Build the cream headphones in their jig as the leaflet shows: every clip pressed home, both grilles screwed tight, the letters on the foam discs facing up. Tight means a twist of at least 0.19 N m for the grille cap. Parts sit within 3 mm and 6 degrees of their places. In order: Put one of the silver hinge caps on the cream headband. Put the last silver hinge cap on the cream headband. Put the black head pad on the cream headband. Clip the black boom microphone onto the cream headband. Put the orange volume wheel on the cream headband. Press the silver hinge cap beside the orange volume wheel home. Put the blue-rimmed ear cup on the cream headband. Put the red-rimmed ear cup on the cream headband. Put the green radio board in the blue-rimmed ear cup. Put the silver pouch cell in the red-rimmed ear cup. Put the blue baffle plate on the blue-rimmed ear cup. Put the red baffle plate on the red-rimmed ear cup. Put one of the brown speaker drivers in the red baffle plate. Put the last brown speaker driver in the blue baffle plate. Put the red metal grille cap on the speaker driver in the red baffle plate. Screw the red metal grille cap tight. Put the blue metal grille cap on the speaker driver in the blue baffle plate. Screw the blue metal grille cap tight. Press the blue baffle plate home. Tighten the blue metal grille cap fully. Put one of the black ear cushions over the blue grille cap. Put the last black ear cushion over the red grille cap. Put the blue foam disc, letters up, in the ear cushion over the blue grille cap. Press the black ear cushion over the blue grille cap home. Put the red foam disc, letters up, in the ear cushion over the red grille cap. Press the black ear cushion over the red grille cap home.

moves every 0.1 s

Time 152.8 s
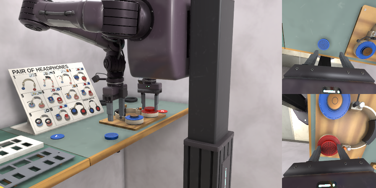C511 R509586569500600500408500540054e568487600 L473578506500600500546500589071e417480469

R501503498500553500500e497500502
R501502498500553500500
R501502498500554500500
R501502498500554500500
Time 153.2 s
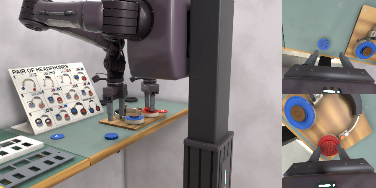C511 R509586569500600500475500597054e568488600 L473578506500600500547500589071e417480469

R501502498500553500500
R501502498500553500500e497499501
R501502498500554500500
R501502498500554500500
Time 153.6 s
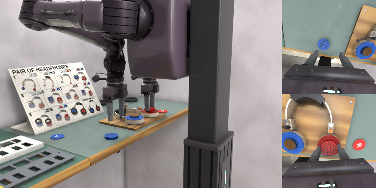C511 R509586569500600500551500586054e568488600 L473578506500600500546500589071e417480469

R501502498500554500500
R501502498500553500500
R501502498500553500500
R501502498500553500500e497499501
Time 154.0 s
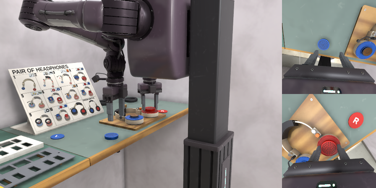C511 R509586569500600500597500523054e569489600 L473578506500600500546500589071e417480469

R500502498500554500500
R500502498500554500500
R500502498500553500500
R501502498500553500500
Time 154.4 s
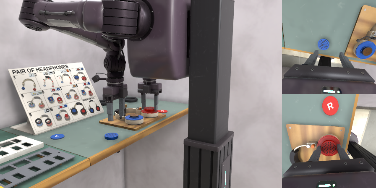C511 R509586569500600500584500446054e569489600 L473578506500600500547500589071e417480469

R501502498500554500500
R500502498500554500500e497500501
R500502498500553500500
R500502498500553500500
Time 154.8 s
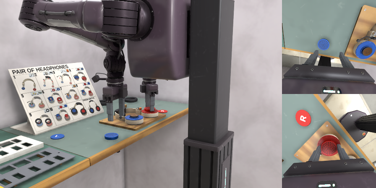C511 R509586569500600500519500402054e569489600 L473578506500600500546500589071e417480469

R501502499500553500500
R501502499500554500500e499499501
R501502499500553500500
R500501499500545500500
